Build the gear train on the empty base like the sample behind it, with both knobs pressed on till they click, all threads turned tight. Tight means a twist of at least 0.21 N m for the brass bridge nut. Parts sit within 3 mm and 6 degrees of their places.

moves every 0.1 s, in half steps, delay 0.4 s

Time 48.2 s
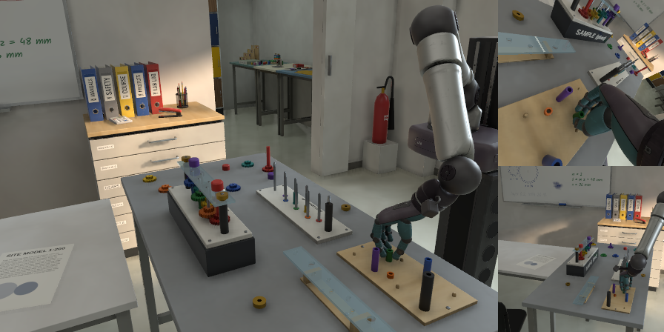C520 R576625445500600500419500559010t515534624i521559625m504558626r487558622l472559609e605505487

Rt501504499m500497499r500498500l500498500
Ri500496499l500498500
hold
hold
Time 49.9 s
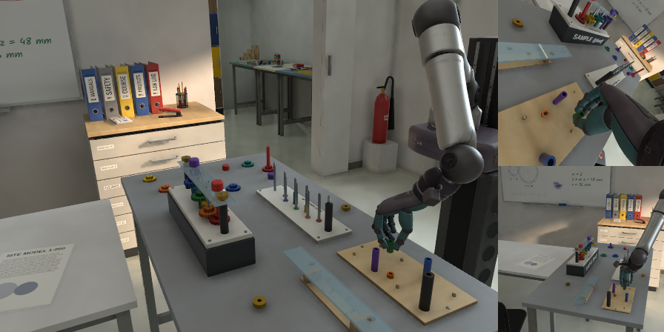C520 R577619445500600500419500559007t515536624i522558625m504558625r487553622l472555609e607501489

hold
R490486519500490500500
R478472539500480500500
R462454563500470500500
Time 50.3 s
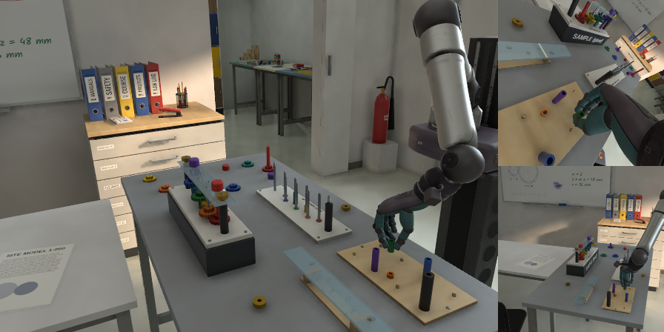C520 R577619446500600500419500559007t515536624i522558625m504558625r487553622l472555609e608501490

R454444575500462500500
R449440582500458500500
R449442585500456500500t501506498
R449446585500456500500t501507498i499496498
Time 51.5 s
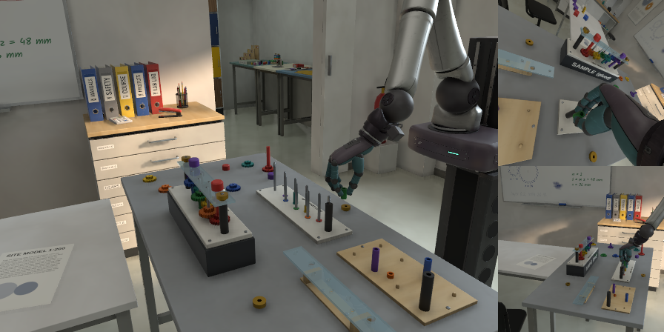C520 R554598480500600501400500498007t515536624i521558625m504558625r487553622l472555609e615476527

R457488564500466500500
R462494558500470500500
R465496558500470500500t500504499i500496499
R465498558500470500500
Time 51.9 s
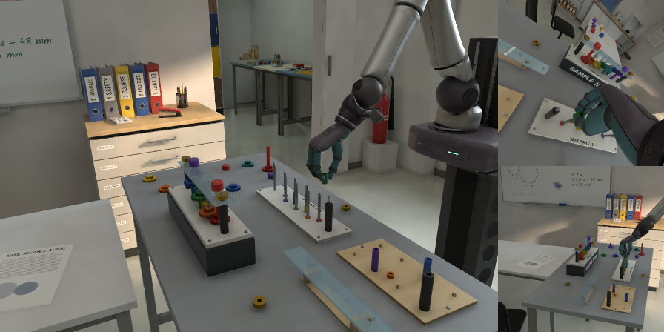C520 R545594495500600500404501471007t515536624i521558625m504558625r487553622l472555609e616474538

R465500561498470501500e462562654
R462512561498468501500e460586661
R464524559498468501500e460610661
R475536545498478501500e465604623
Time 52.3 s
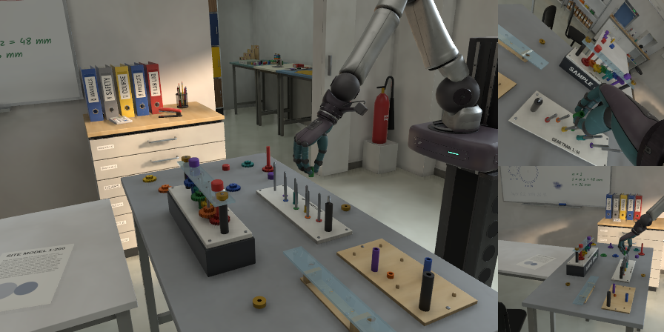C520 R538593505501600501411501454007t515536624i521558625m504558625r487553622l472555609e610479559

R485538526498488501500e474576572
R498528507e483540527
R503514500
hold
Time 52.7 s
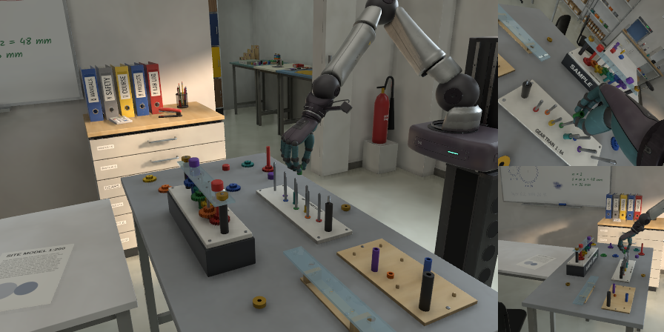C520 R532597515501600500421500438007t515536624i521558625m504558625r487553622l472555609e603496586

hold
hold
hold
hold
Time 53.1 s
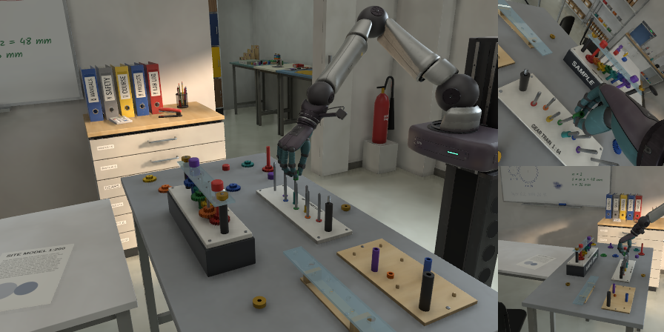C520 R531601516500600499422500437007t515536624i521558625m504558625r487553622l472555609e601501590

Rt502505499i499497499
R502500499
hold
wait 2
R503498500
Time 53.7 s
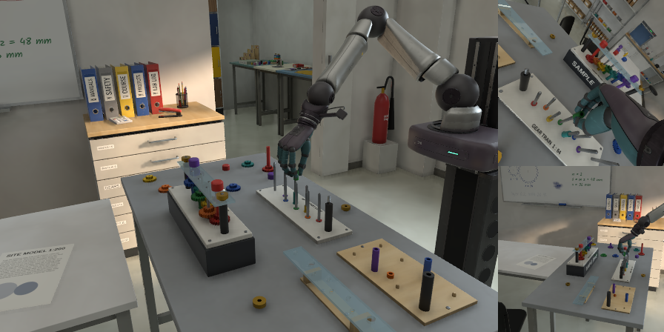C520 R531601516500600499422500437007t515536624i521558625m504558625r487553622l472555609e601500590

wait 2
R503500500
R504502499
R504506499
R504508499
R503512500
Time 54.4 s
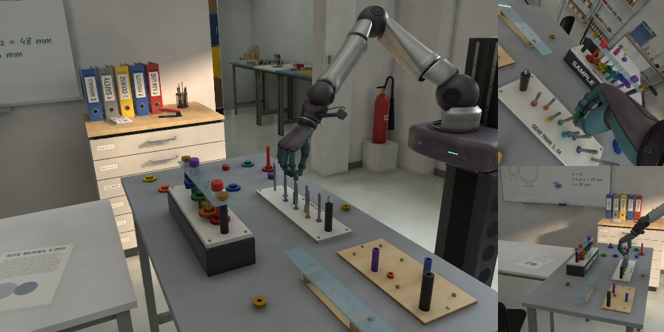C520 R531601516500600499422500437007t516536624i521558625m504558625r487553622l472555609e601500590

R503512500
R503512500t500505498m500499500
R503510500
R503506500
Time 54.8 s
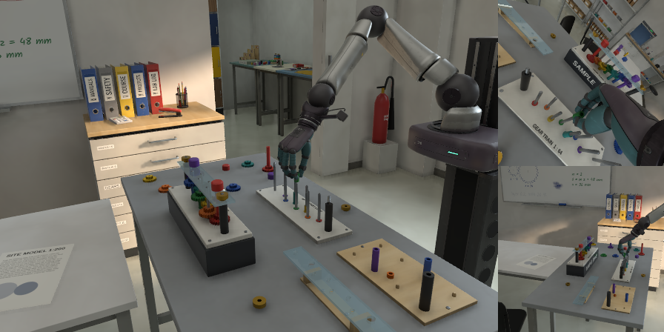C520 R531602515500600499422500437007t516536624i521558625m504558625r487553622l472555609e600500589

hold
hold
hold
R503522500
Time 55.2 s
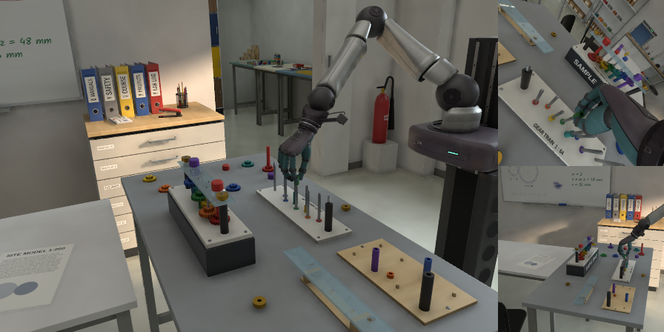C520 R531605515500600499422500437007t515536624i521558625m504558625r487553622l472555609e599501588

R503546500
R500568500
R500574500e458504444
R503570500e461516460
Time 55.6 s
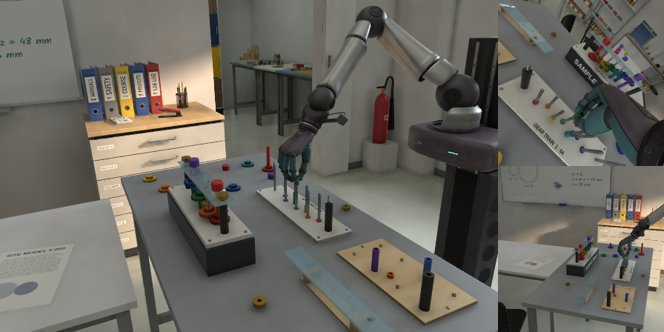C520 R532605516500600499422500437007t515536624i521558625m504558625r487553622l472555609e599501587

R503560500t501504499i500497499e467540499
R503538500t500501500i500499500m500499500e480542520
R501520502501500502500t500499500i500501500m500501500r500501500l500501500e490530522
Rt500497500i500504500m500503500r500504500l500504500e496512508
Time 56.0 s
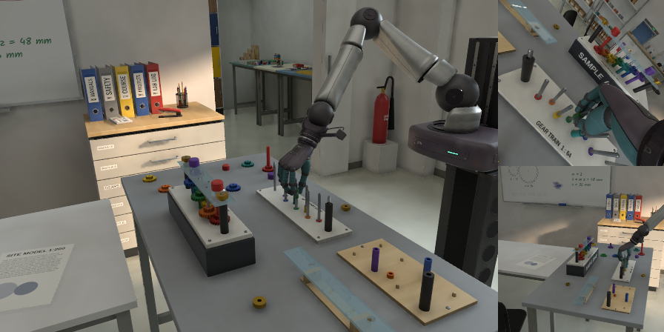C520 R531618515500600499422500437007t515536624i521558625m504558625r487553622l472555609e592502580

Rt500495500i500506500m500506500r500506500l500506500e500504503
Rt500494500i500506500m500507500r500510500l500508500e500502500
Rt500496500m500504500r500509500l500508500e500500500
Rl500507500e500500500
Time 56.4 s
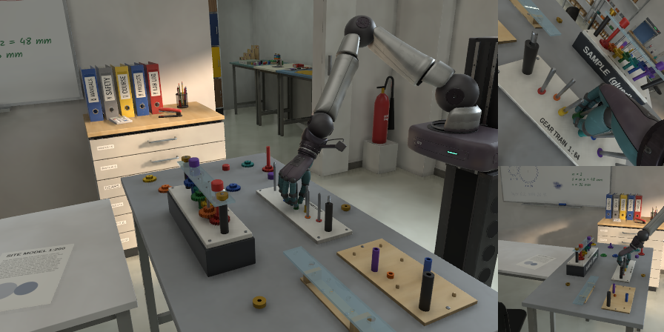C520 R531624516500600500423500437010t515534624i521559625m504559625r487554622l472556609e589508582

Re500500500
Re500500500
R503496500
R503476500
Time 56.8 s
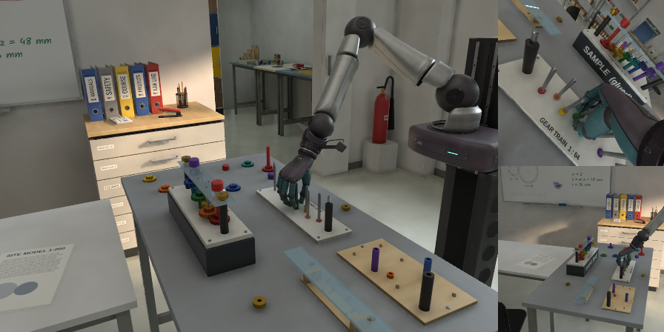C520 R531624516500600500423500437021t514529624i521565625m503565626r487564622l472565609e589508582

R503452500e523396371
R502420499e545360308
R495392497t500498500i500501500m501501500r500502500l500502500e570366306
R505388493500500500500i500502500m501502500r500503500e579402361
R514402491m500502500
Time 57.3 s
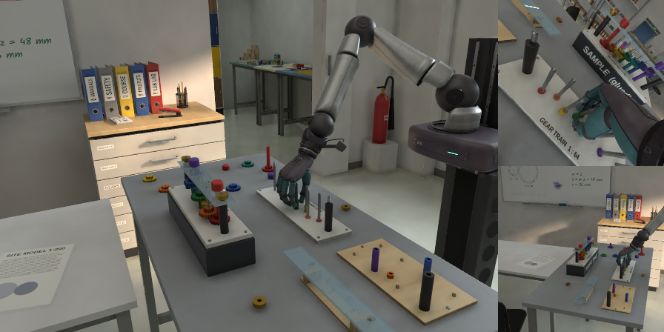C520 R532622516500600500423500437021t515529624i521565625m503565625r487565622l472567609e591501576

R527428473
R543452446502498499500
R559476421
R571494407500496500500
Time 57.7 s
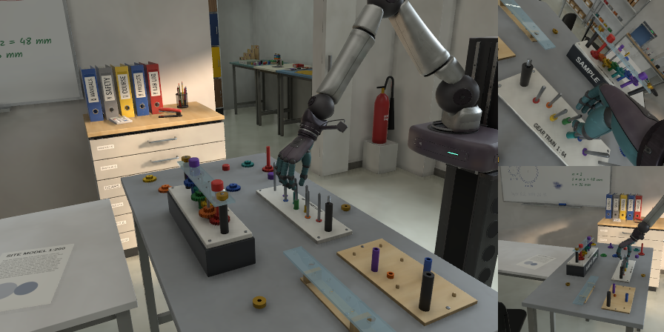C520 R532604515499600500423499437024t515527624i521566625m504566625r487567622l472569609e604481548

R577504399
R579508398
R579510398499498498500
R579512398500496500500
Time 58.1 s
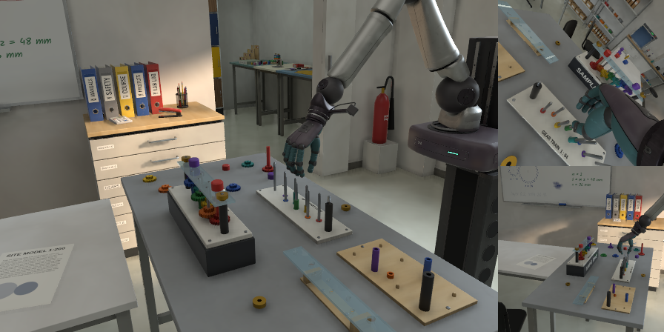C520 R539596504500600500423500436025t514527624i521567625m504567626r487568622l472569609e612476542

R579510398500496500500e465520508
R579510398500496500500e465522490
R577510396
R577512396499496498500
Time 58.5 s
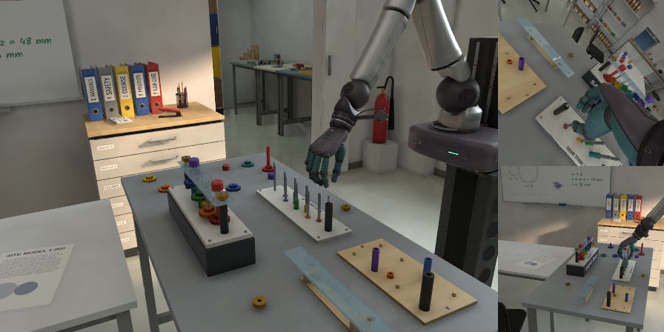C520 R553598486500600500424500435025t514527624i521567625m504567626r487568622l472569609e611477543

R577512396
R577514399498496501500e470528436
R577514399e471532431
R577514399500496500500e475536424
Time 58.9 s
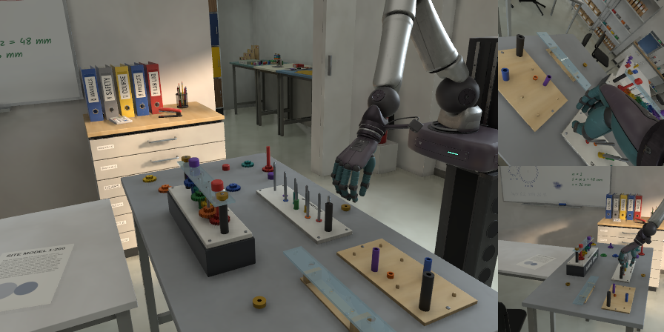C520 R567600467500600501426501433025t514527624i521567625m504567626r487568622l472569609e605480538

R576518400
R572526406500496500500
R559536424
R540542451
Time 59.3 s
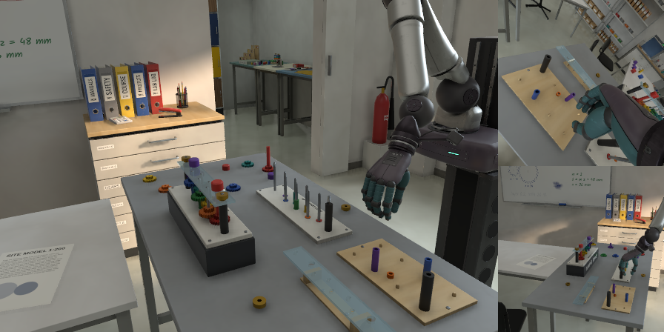C520 R581603448500600500427500432025t514527624i521567625m504567626r487568622l472569609e600486526

R519534476
R508520494
hold
hold
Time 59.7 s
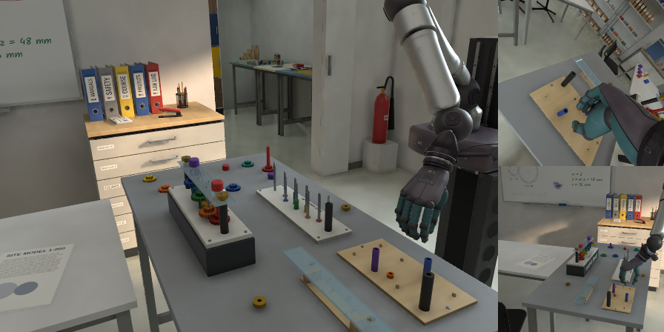C520 R593608432500600501428501430025t514527624i521567625m504567626r487568622l472569609e597493512

hold
hold
hold
R500496503
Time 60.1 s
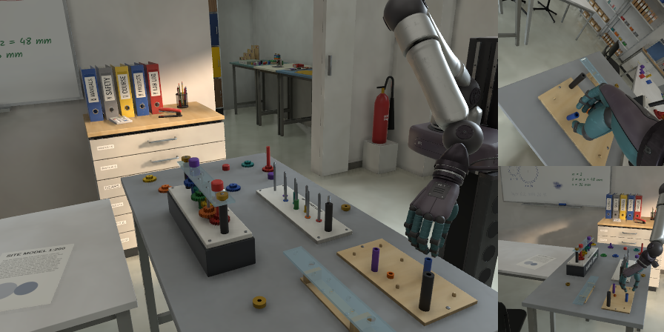C520 R594612430500600500428500430025t514527624i521567625m504567626r487568622l472569609e597496509

R498496504
hold
hold
hold
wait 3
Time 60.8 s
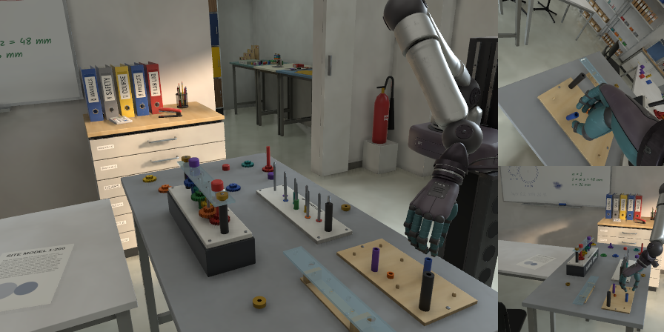C520 R594612430500600500428500430025t514527624i521567625m504567626r487568622l472569609e597495510

R494520500
R486540496
R485558497
R492558499497500500500t501505501i500494500m500493500r500494500l500494500e468552480
R497542503t501502500i500498500m500499500
R500522503t501506499i500497499m500498499r500493500l501494500
Rt500505500i500495500m500494500r500494499l501494500
